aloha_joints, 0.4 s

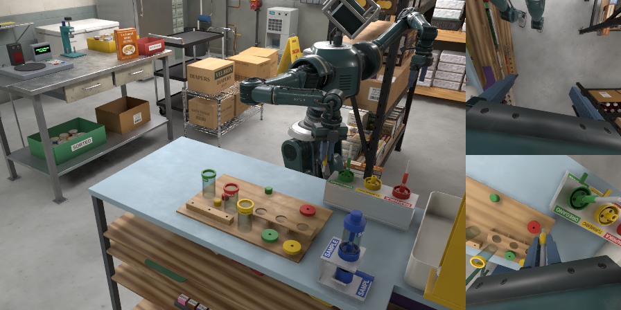R joints 79 96 -74 117 93 -95 58, 323 -453 225, -1 -1 -100, 60 80 -1, 13. L joints -15 124 40 129 -51 84 -126, 304 246 351, 0 0 -100, -1 100 0, 110. Torso joints 485. Base. Camera 963 -1516 861, -64 61 -47, 69 73 1
[-0.255, 2.170, 0.692, 2.250, -0.897, 1.471, -2.200, 1.00, 1.382, 1.677, -1.285, 2.036, 1.629, -1.657, 1.004, 0.12, 0.485, 0.000, 0.000, 0.000]

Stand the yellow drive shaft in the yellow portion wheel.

[-0.254, 2.169, 0.691, 2.250, -0.897, 1.471, -2.200, 1.00, 1.392, 1.347, -1.235, 1.960, 1.587, -1.733, 1.247, 0.09, 0.485, 0.000, 0.000, 0.000]
